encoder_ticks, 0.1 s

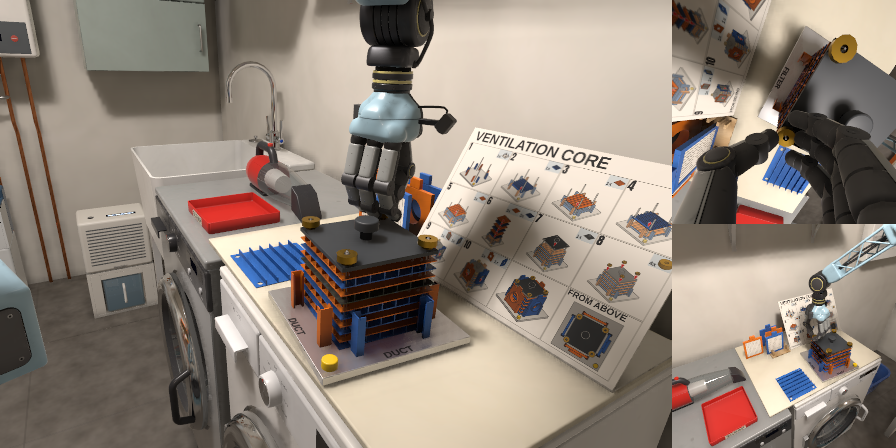R joints 44 32 40 108 -27 49 -172, 665 -137 179, 1 0 -100, -100 -4 -1, 20, tips 0 -19 175, 30 14 176, 0 24 179, -30 13 176. Torso joints 529. Base. Camera 92 -519 402, 71 60 -36, 65 -76 3
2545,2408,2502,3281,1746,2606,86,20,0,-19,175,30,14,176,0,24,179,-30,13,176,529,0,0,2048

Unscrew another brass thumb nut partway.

2547,2404,2504,3280,1751,2612,85,2,0,-14,173,30,14,176,0,15,176,-30,14,176,529,0,0,2048
